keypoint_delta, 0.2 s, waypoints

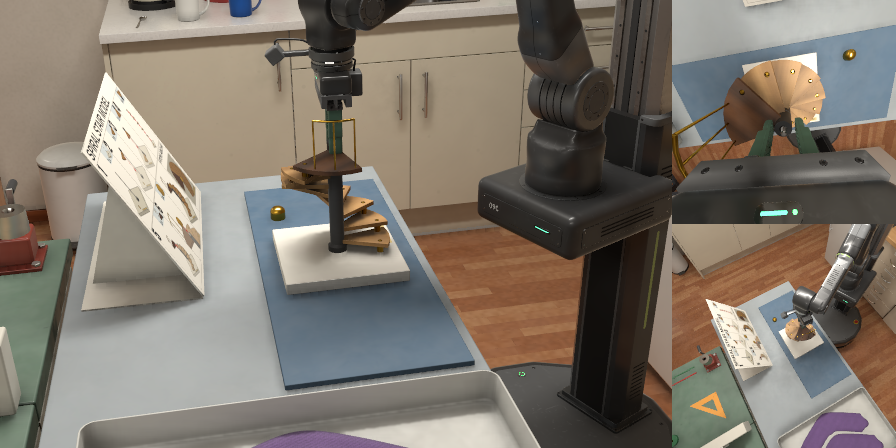R -18 489 1300, 0 100 -1, -11 1 99, 30. Base. Camera 1572, -1 44 90, 100 3 0

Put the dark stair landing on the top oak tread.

R500501500502499482498499518 B500500500
